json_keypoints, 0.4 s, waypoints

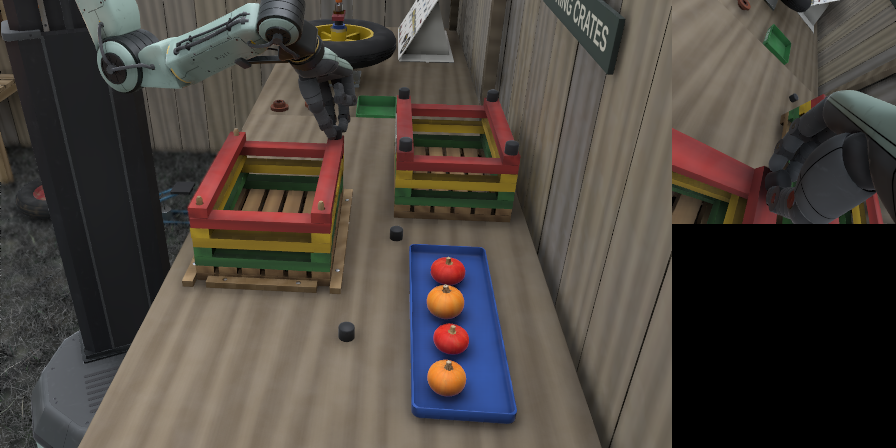R 375 405 1010, 18 19 -97, -72 70 0, 14, tips 18 40 148, 31 73 149, 8 74 149, -14 52 67. Base. Camera 1414 -59 1483, -78 35 -52, 41 91 0
{"arm": {"points": [353.4, 382.0, 1125.9, 387.4, 392.7, 1010.0, 362.8, 416.5, 1010.0], "thumb": [18.4, 40.2, 147.5], "index": [30.7, 72.7, 148.5], "middle": [7.8, 74.3, 149.0], "ring": [-13.6, 51.7, 67.2]}, "base": [0.0, 0.0, 0.000]}

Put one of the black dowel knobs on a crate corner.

{"arm": {"points": [353.7, 383.0, 1125.7, 388.8, 392.5, 1009.9, 361.9, 418.5, 1009.9], "thumb": [18.4, 38.0, 148.0], "index": [30.7, 73.7, 148.5], "middle": [7.8, 75.3, 149.0], "ring": [-13.5, 51.0, 67.5]}, "base": [0.0, 0.0, 0.001]}
